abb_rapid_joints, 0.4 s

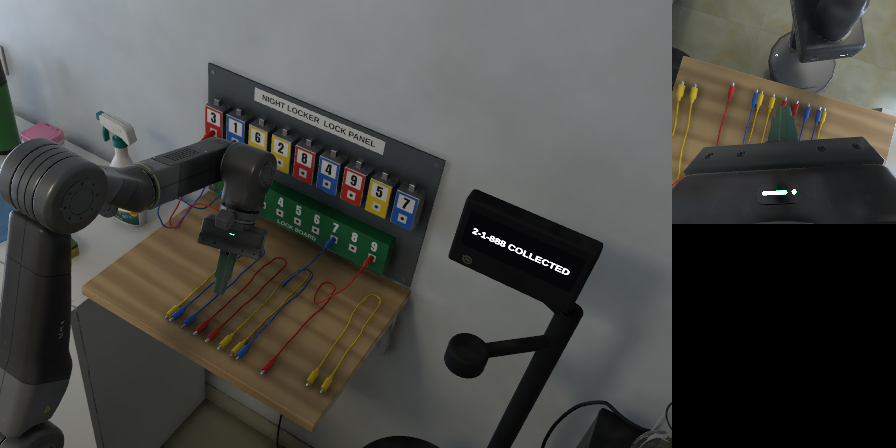R joints 25 29 75 -6 105 158, 382 -246 979, -47 11 -87, 7 99 9, 0. Torso joints 320. Base. Camera -433 -445 1858, 76 1 -65, 12 -99 12
MoveAbsJ [25.0,28.5,75.3,-5.8,104.7,157.6], vmax, fine, tool0;
g_MoveTo 0.0;
Set_torso [320.5];
Set_base [0.0,0.0,0.0];

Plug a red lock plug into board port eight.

MoveAbsJ [24.4,31.1,77.9,-6.1,102.1,168.9], vmax, fine, tool0;
g_MoveTo 22.0;
